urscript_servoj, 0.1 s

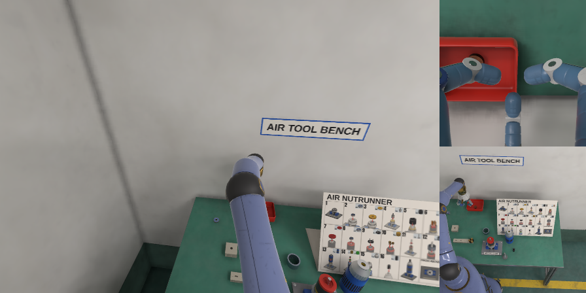R joints 4 60 -31 64 30 63 -72, 624 -203 74, 0 0 -100, 80 59 0, 27, tips 0 -22 132, 19 11 133, -18 11 132. Torso joints 540. Base. Camera 27 125 789, 83 -25 -50, -28 -96 0
servoj([0.0737, 1.0489, -0.5425, 1.1134, 0.5251, 1.1049, -1.2543])
rq_move(206)
set_thumb([0.000, -0.022, 0.132])
set_index([0.019, 0.011, 0.133])
set_middle([-0.018, 0.011, 0.132])
set_torso([0.540])
set_base([0.000, 0.000, 0.0000])

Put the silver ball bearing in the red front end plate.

servoj([-0.0272, 1.0226, -0.5436, 1.1555, 0.5193, 1.0962, -1.1702])
set_thumb([0.000, -0.021, 0.131])
set_middle([-0.019, 0.011, 0.132])
set_base([0.000, 0.000, -0.0002])
